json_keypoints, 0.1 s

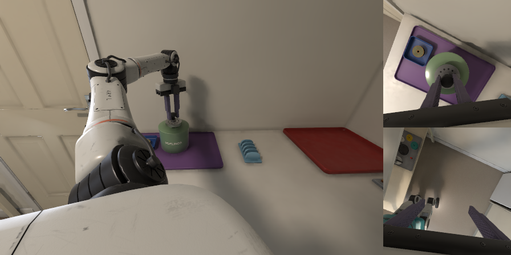R 372 -334 401, 0 0 -100, 0 -100 0, 128. L 203 767 182, 0 0 -100, 94 35 0, 32. Base. Head 73 30. Camera 95 86 514, 25 83 -50, 96 -28 0
{"right": {"points": [372.0, -334.3, 520.8, 371.9, -260.2, 400.9, 372.0, -408.2, 400.7]}, "left": {"points": [203.3, 766.0, 301.9, 227.8, 775.8, 182.0, 178.9, 757.4, 181.9]}, "base": [0.0, 0.0, 0.000], "head": [1.282, 0.527]}

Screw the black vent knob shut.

{"right": {"points": [372.2, -333.8, 521.0, 372.2, -259.7, 401.0, 372.2, -407.7, 400.9]}, "left": {"points": [204.4, 766.1, 300.9, 236.8, 778.6, 180.8, 171.0, 754.1, 181.0]}, "base": [0.1, 0.0, 0.000]}
